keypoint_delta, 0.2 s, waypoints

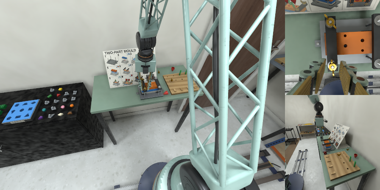R 17 602 588, 0 100 0, 100 0 1, 35. Camera 726, 0 76 64, 100 0 0

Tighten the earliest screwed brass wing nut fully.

R500500499527500502473500502
